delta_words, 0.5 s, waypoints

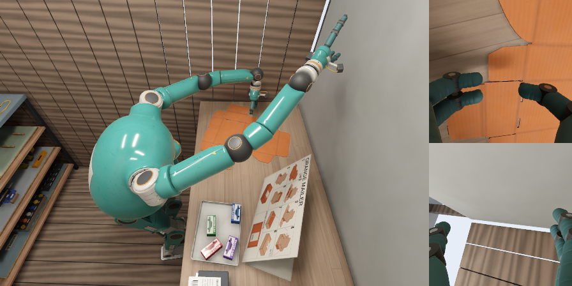R 434 392 828, 66 -31 69, 22 95 21, 126, tips 0 -75 146, 12 74 147, -12 74 147. L 225 969 1107, -1 99 -17, -29 -16 -94, 40, tips 0 29 130, 12 -28 130, -12 -28 130. Base. Camera 1030, -1 75 66, 100 1 0

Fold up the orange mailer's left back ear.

R left 67 down 183 away 135 tipnear 26 ccw 8 tipleft 20t500500500i500500500m500500500 L left 1 down 1 tipaway 0 open 1t500501500i500500500m500500500 B500500500
